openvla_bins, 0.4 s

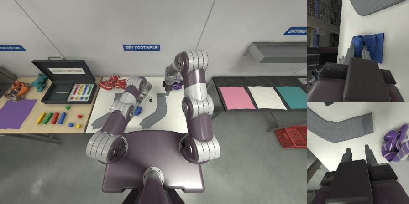R 113 -85 843, 0 49 87, 4 -87 49, 42. L -164 57 879, -51 83 20, 4 -21 98, 23. Base. Head 0 60. Camera 1688, 0 -50 -87

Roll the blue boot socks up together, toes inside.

128 128 128 128 128 128 114 136 116 118 137 128 128 108 128 128 128 128 128
